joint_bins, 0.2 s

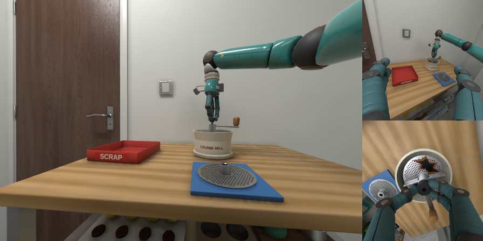R joints 112 77 -67 75 -82 104 -99, 576 -364 154, 0 -1 -100, 57 -82 0, 19, tips 0 -17 144, 12 19 146, -12 19 146. L joints 46 58 29 131 -76 61 -90, 441 179 319, 48 -87 -7, -87 -49 8, 126, tips 0 75 145, 12 -74 147, -12 -74 147. Torso joints 394. Base. Head -25 0. Camera 179 -39 142, 91 -42 0, -42 -91 0

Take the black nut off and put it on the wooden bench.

127 128 130 127 127 128 97 9 128 128 128 128 128 128 128 128 128 129 128 127 128 128 128 128 255 128 128 128 128 128 128 128 128 128 128 128 128 128 128 128
